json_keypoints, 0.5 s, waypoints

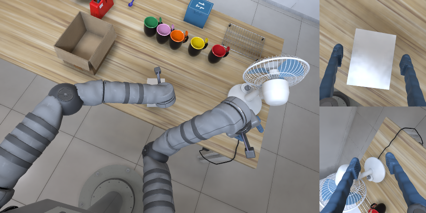R 496 -452 353, 15 -64 -75, -54 58 -61, 56. L 664 -76 116, 47 16 -87, 31 -95 0, 124. Camera 259 -95 1000, 34 -2 -94, 27 -96 12
{"right": {"points": [477.4, -375.4, 443.5, 516.3, -474.6, 376.5, 475.3, -430.0, 330.1]}, "left": {"points": [607.3, -94.7, 220.1, 686.5, -144.3, 116.0, 641.5, -7.6, 116.0]}}

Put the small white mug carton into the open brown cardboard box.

{"right": {"points": [477.1, -375.5, 443.6, 516.0, -474.7, 376.5, 475.1, -430.1, 330.2]}, "left": {"points": [608.0, -93.9, 180.5, 687.3, -144.0, 76.7, 642.7, -7.1, 76.4]}}
